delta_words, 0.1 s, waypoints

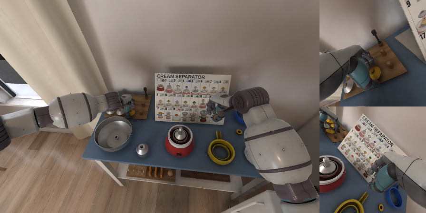R 236 624 460, 0 100 -1, -24 1 97, 26, tips 21 35 153, 34 82 154, 9 81 154. L -238 769 627, 0 100 2, -7 2 -100, 60, tips 21 -17 153, 34 -97 154, 9 -98 155. Base. Camera 810, -4 76 65, 100 6 0

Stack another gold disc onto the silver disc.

R right 0 ccw 1 open 1t500500499i500501500m500501500 L down 10 tipaway 0 close 1t500500500i500500500m500500500 B500500500
